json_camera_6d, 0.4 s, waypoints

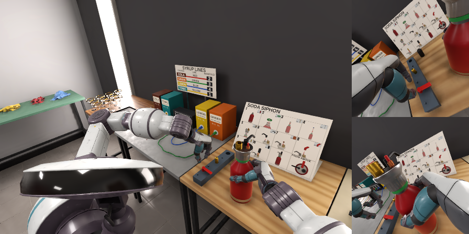R 278 233 807, -51 22 83, 75 -36 55, 85, tips 22 5 153, 30 110 154, 6 111 154. L 134 202 951, 6 88 47, -74 36 -57, 13, tips 21 -35 154, 23 -81 155, 8 -54 93. Base. Camera 1577, -11 -90 -43
{"right": {"position": [0.278, 0.233, 0.807], "rotation": [-0.427, -0.904, -0.018, 0.749, -0.365, 0.553], "gripper": 0.085, "thumb": [0.022, 0.005, 0.153], "index": [0.030, 0.110, 0.154], "middle": [0.006, 0.111, 0.154]}, "left": {"position": [0.134, 0.202, 0.951], "rotation": [0.670, 0.313, -0.674, -0.740, 0.356, -0.571], "gripper": 0.013, "thumb": [0.021, -0.035, 0.154], "index": [0.023, -0.081, 0.155], "middle": [0.008, -0.054, 0.093]}, "base": [0.000, 0.000, 0.000]}

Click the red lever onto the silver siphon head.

{"right": {"position": [0.278, 0.233, 0.807], "rotation": [-0.425, -0.905, -0.019, 0.749, -0.364, 0.553], "gripper": 0.070, "thumb": [0.023, 0.036, 0.152], "index": [0.029, 0.090, 0.154], "middle": [0.007, 0.099, 0.154]}, "left": {"position": [0.141, 0.255, 0.974], "rotation": [0.657, 0.323, -0.681, -0.751, 0.358, -0.555], "gripper": 0.013, "thumb": [0.022, -0.034, 0.154], "index": [0.023, -0.081, 0.154], "middle": [0.008, -0.054, 0.092]}, "base": [0.000, 0.000, 0.000]}
